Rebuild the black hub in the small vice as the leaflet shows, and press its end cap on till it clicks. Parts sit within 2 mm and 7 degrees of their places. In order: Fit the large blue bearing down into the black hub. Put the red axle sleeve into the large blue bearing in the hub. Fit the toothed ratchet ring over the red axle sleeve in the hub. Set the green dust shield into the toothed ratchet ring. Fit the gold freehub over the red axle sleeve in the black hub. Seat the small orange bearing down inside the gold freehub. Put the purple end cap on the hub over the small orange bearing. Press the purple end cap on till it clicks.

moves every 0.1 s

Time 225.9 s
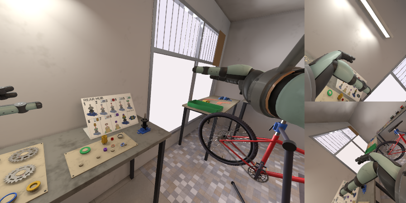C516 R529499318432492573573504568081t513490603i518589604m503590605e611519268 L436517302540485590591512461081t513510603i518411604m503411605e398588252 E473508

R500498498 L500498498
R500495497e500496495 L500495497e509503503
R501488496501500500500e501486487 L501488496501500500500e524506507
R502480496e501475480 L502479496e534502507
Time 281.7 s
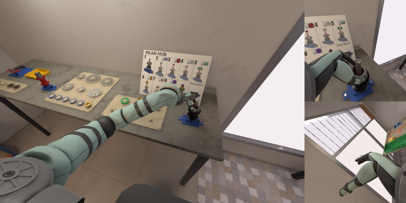C544 R588489283504492600600504496081t513490603i518589604m503590605e598501179 L549606347561576479468500405022t513485604i513438605m505463553e447597313 E518541

L499503500
L499501500
L499501499
hold
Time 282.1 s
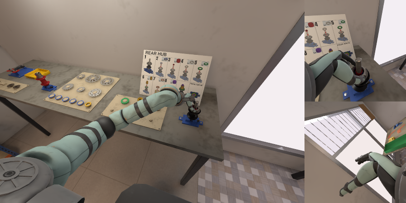C544 R588489283504492600600504496081t513490603i518589604m503590605e599501179 L549607348562576479468500405022t513485604i513438605m505463553e447597312 E518541

hold
L499500499t500495499i500505499
L499499499t500499500i499500500
Lt500501500i500499500
L499498500t500501500i500498500
L499495500t500502500i500497500
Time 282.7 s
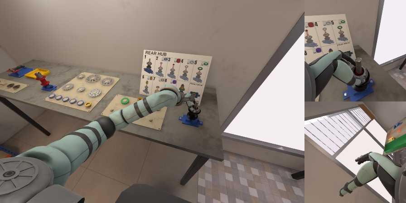C544 R588489283504492600600504496081t513490603i518589604m503590605e598501179 L549607348561576479468500405025t513487605i513436605m505463553e447597312 E518541

L499493499t500502500i500497500
L499495499t500507500i500492500m500500503
Lm500500505
L499498499m500500506
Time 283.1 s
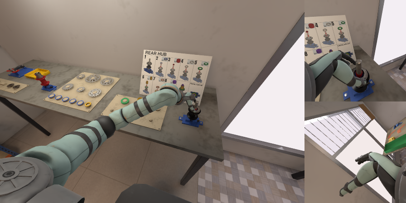C544 R588489283504492600600504496081t513490603i518589604m503590605e598501179 L549606348561576479468500405034t513493605i513429605m505463557e447597313 E518541

Lm500500505
Lt500502500i500498500m500500504
L496495500t500507500i500493500m500500503
L491490502t500510500i500490500
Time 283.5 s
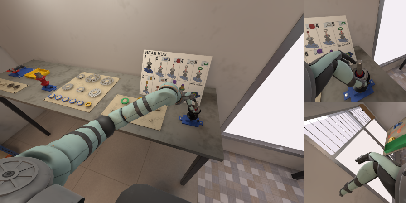C544 R588489283504492600600504496081t513490603i518589604m503590605e598501179 L548604348561576479468500405041t512497605i513424605m505464562e446596313 E518541

L483487505
L475487508500498500500
L465494512500495500500
L459503515500493500500
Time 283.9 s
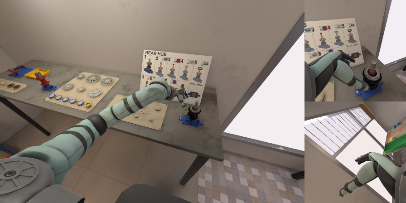C544 R588489283504492600600504496081t513490603i518589604m503590605e598501179 L536601353562576482473500404051t513504604i513418605m505463562e438595314 E518541

L455508516500491500500
L453510517500490500500
L453510517500490499500
L453510517500489500500
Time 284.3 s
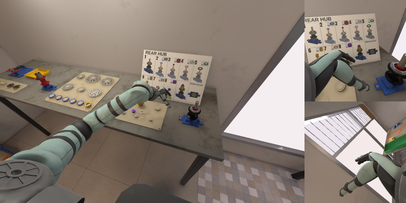C544 R588489283504492600600504496081t513490603i518589604m503590605e599501179 L516606360565576492488500401051t513504604i513418605m505463562e423598309 E518541

L453510517500490500500
L454510517500492500500
L454510517500493500500
L453510517500494500500
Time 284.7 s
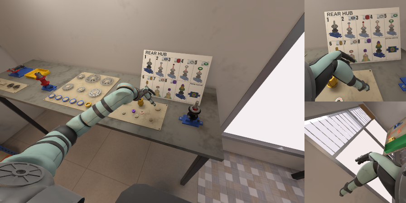C544 R588489283504492600600504496081t513490603i518589604m503590605e599501179 L495611369566575500500500400051t513504604i513418605m505463562e410598303 E518541

L453510517500493500500
L454510517501492500500
L454510517501491500500
L454511517500490500500
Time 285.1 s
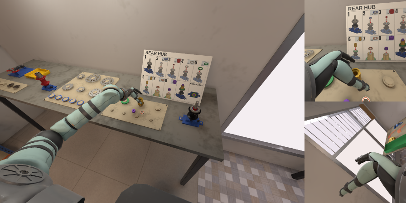C544 R588489283504492600600504496081t513490603i518589604m503590605e599501179 L475616377566575508512500401051t513504604i513418605m505463562e400596296 E518541

L454511517500489500500
L455511517500490500500
L460512515500492500500
L465512512500493501500
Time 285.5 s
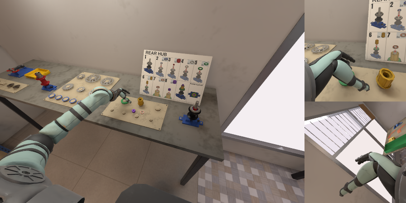C544 R588489284504492600600504496081t513490603i518589604m503590605e599501179 L456622384564575516525499403051t513504604i513418605m505463562e395595292 E518541

L473512509500495501500
L480511507501496500500
L487508504
L493505501
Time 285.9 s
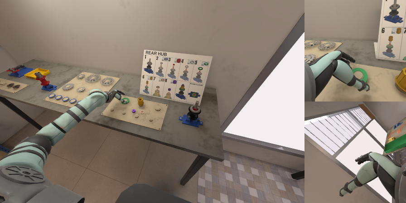C544 R588489284504492600600504496081t513490603i518589604m503590605e599501179 L448627387563575520530500405051t513504604i513418605m505463562e394595290 E518541

hold
L500499499
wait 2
L500498499
hold
L501498499
hold
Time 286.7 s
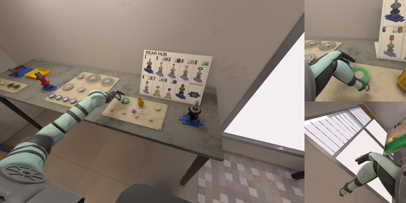C544 R588489284504492600600504496081t513490603i518589604m503590605e599501179 L448627388563575520530500405051t513504604i513418605m505463562e394595290 E518541

hold
hold
L500502498t500497500i500502500
L500507497t500495501i500505501m500500499
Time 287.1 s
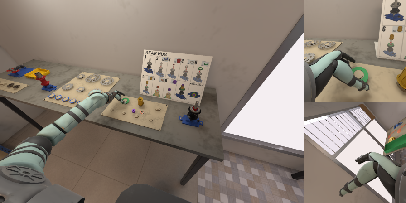C544 R588489284504492600600504496081t513490603i518589604m503590605e599501179 L448629387563575520530500405049t513502605i513419605m505463562e394596290 E518541

L500508497t500498500i500502500m500500501
L501506498t500498500i500502500m499500500
L501503499t500495500i500505500m500500499
L500501499t500501500i500499500m500499500
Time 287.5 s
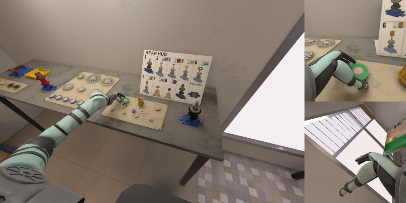C544 R588489284504492600600504496081t513490603i518589604m503590605e599501179 L448632387563575520530500405042t513498605i513424606m505463562e395597289 E518541

Lt500496500i500504500m500500499
Lt500501500i500498500m500500501
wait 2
Lt500498500i500503500
L499498498i500503500
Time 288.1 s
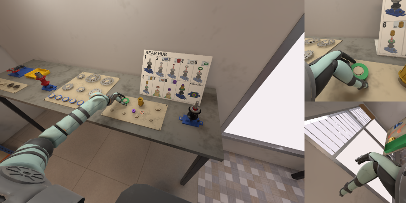C544 R588489284504492600600504496081t513490603i518589604m503590605e599501179 L448632387563575520530500405042t513498605i513424606m505463563e395597289 E518541

hold
Lt500498500i500503500
Lt500498500
Lt500498500i500503500
Lt500498500i500503500
Lt500498500
Lt500501500i500498500
Lt500498500i500502500m500500499
Lt500494500i500507500m500500497
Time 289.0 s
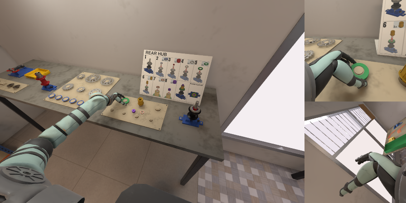C544 R588489284504492600600504496081t513490603i518589604m503590605e599501179 L448632387563575520530500405037t513495605i513428606m505463562e395597289 E518541

Lt500492500i500509500
Lt500491499i500509499m500500497
Lm500500497
hold
Lt501491500m500500497
L500493499
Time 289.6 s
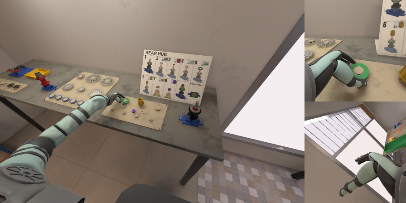C544 R588489284504492600600504496081t513490603i518589604m503590605e599501179 L448632387563575520530500405035t512494604i513430605m505463557e395597289 E518541

L501487499
L505479497t500491500m500500498
L511473495500501500500
L523475490500503500500
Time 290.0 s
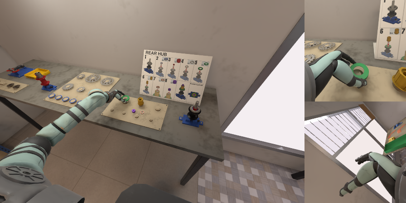C544 R588489284504492600600504496081t513490603i518589604m503590605e599501179 L450624386563575520530500404035t513494605i513430605m505463555e394595290 E518541

L535478485500505500500m500499498
L542480483500505500500
L546480482500506500500
L547480481500507500500
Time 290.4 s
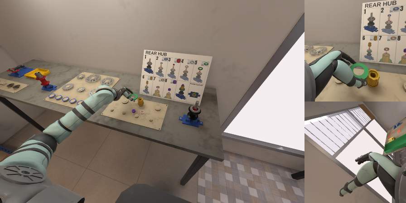C544 R588489284504492600600504496081t513490603i518589604m503590605e599501179 L468616379564575515522500403035t513494605i513430605m505462553e398596294 E518541

L547481481500507500500
L547480481500507500500
L547480481500508500500e520498518
L547481481500508499500
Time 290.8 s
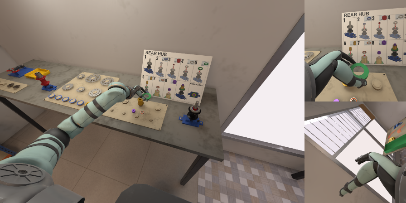C544 R588489283504492600600504496081t513490603i518589604m503590605e599501179 L488608371565576508512501401035t512494605i513430605m505462553e406597300 E518541

L547481481499508499500
L546481481499508500500
L546480481500508500500
L546480482500508500500
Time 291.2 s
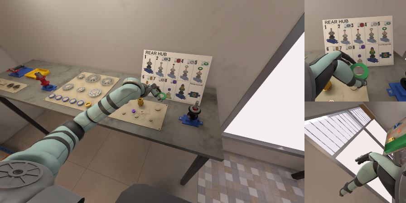C544 R588489283504492600600504496081t513490603i518589604m503590605e599501179 L509600363566575500500500400035t512494605i513430605m505462553e419596308 E518541

L547481482500507499500
L547481481500507499500
L546482481500506500500
L545485481500505500500
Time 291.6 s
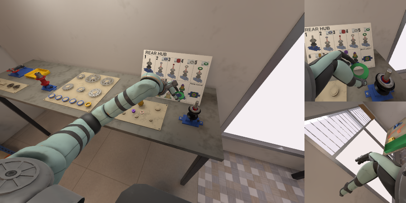C544 R588489283504492600600504496081t513490603i518589604m503590605e598501179 L530593355565575493490500401035t512494605i513430605m505462553e435593315 E518541

L543489482500504499500
L536495485500503499500
L528501488501502500500
L517510492
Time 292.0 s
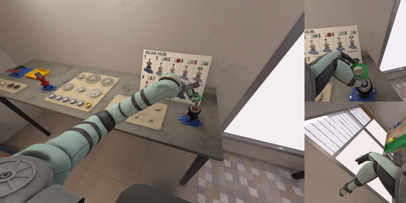C544 R588489283504492600600504496081t513490603i518589604m503590605e598501179 L546591349565575490485500401035t512494605i513430605m505462553e449592316 E518541

L508518495
L502521498
L499521499
L498515499
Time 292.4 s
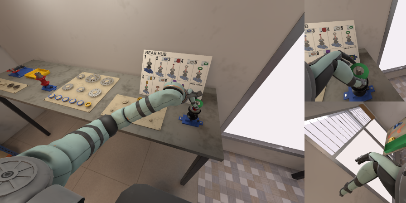C544 R588489283504492600600504496081t513490603i518589604m503590605e598501179 L549600348565575490485500401035t512494605i513430605m505462553e450596313 E518541

L499509499
L499504500
hold
Lt499491500i501509500
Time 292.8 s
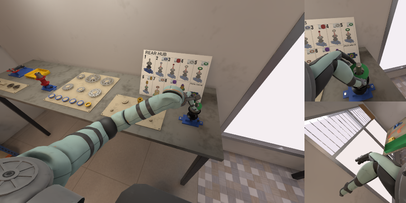C544 R588489283504492600600504496081t513490603i518589604m503590605e598501179 L549603348565575490485500401035t512494605i513430605m505462553e449597312 E518541

hold
hold
hold
L498498499
hold
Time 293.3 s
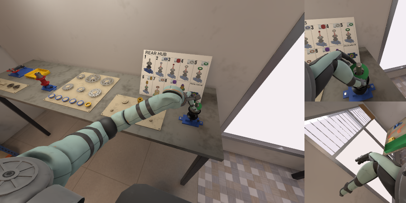C544 R588489283504492600600504496081t513490603i518589604m503590605e598501179 L549603348565575490485500401035t511494605i513430606m505462553e449597312 E518541

hold
hold
L499502499
L499505498
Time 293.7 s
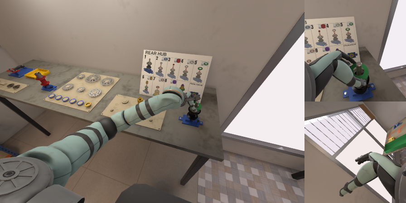C544 R588489283504492600600504496081t513490603i518589604m503590605e598501179 L549604348565575490485500401035t511494605i513430606m505462553e449598312 E518541

L499506498
L499507499t502491500
L499507499
L499506500
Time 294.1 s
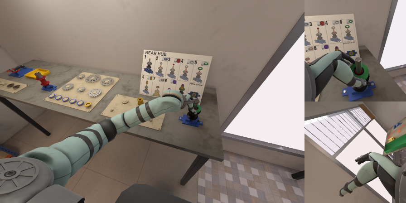C544 R588489283504492600600504496081t513490603i518589604m503590605e598501179 L549608347565575490485500401035t512494605i513430606m505462553e448599310 E518541

L499504500
L499502499
hold
L499499499
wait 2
Lt500496500i500504500
L499498499t499500500i499500500
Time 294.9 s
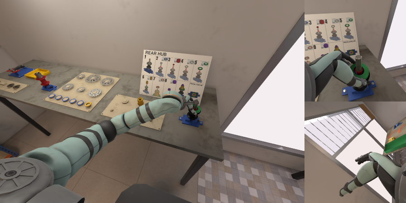C544 R588489283504492600600504496081t513490603i518589604m503590605e598501179 L549609347565575490485500401036t513494605i513429606m505462553e448600310 E518541

L499497499t500501500i500499500
L499496500t500502500i500499500
L499495500t500502500i500498500
L499494499t500503500i500497500
